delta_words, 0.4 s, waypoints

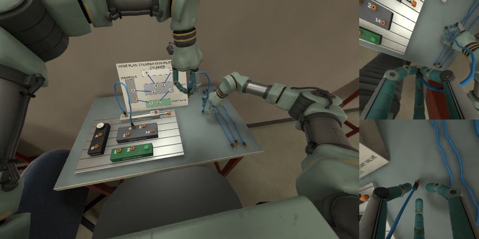R 172 515 553, -28 92 27, 68 39 -62, 34, tips 0 -26 146, 21 12 146, -22 13 145. L 36 251 370, 14 99 1, 42 -7 91, 8, tips 0 11 146, 11 -6 146, -11 -5 146. Base. Head -10 48. Camera 575, 0 75 67, 100 0 0

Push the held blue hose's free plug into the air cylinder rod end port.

R left 18 down 27 away 8 tipaway 0 close 8t500504499i494497498m505497499 L right 0 close 8t500489494i488508493m513507493 B500500500
